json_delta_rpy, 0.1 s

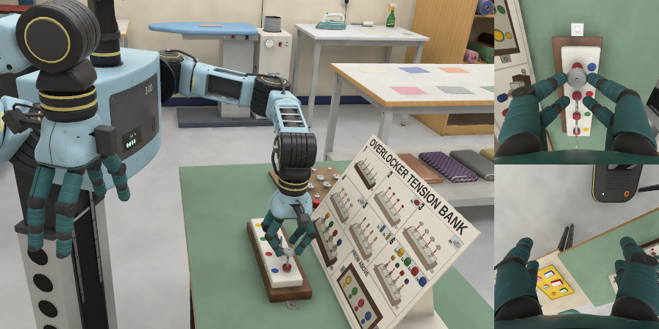R 260 -398 348, 0 0 -100, 0 100 0, 112, tips 19 -66 131, 19 66 131, -19 66 131, -19 -66 131. L 465 -24 96, 0 0 -100, -89 -45 0, 24, tips 19 21 131, 19 -20 131, -19 -17 130, -19 17 130. Base. Camera 578 -807 660, -23 87 -44, 96 28 5

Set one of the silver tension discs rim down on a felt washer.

{"left": {"position": {"x": 0.0, "y": 0.2, "z": -2.5}, "grip": 0.08}}
